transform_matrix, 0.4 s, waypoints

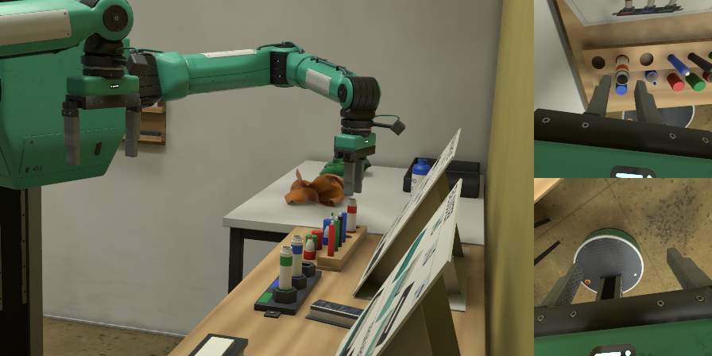R 458 -201 255, 0 0 -100, 0 -100 0, 110. L 558 431 124, 0 0 -100, 7 -100 0, 31. Base. Camera 1360 -1026 453, -57 80 -19, 81 58 4
right matrix: 1.000 0.000 -0.002 0.458 0.000 -1.000 0.000 -0.201 -0.002 0.000 -1.000 0.255; gripper: 0.110
left matrix: 0.997 0.072 -0.002 0.558 0.072 -0.997 -0.002 0.431 -0.002 0.002 -1.000 0.124; gripper: 0.031
base: 0.000 0.000 0.000

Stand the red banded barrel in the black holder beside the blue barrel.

right matrix: 1.000 0.000 -0.003 0.458 0.000 -1.000 0.000 -0.201 -0.003 0.000 -1.000 0.255
left matrix: 0.997 0.072 -0.002 0.559 0.072 -0.997 -0.002 0.432 -0.002 0.002 -1.000 0.083
